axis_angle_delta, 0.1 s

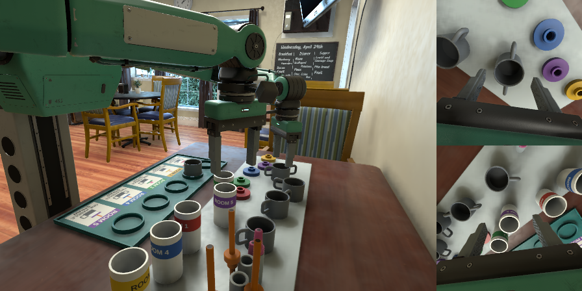R 655 -112 159, 0 1 -100, -54 -84 -1, 77. L 709 199 79, 0 0 -100, -55 83 0, 77. Base. Camera 791 -539 326, -36 89 -28, 93 38 2

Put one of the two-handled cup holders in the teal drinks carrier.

right position: 0.0 0.0 0.0
left position: 0.0 0.0 -0.3; rotation: 0.36 -0.73 -0.58 0.1
base: 0.0 0.0 0.0
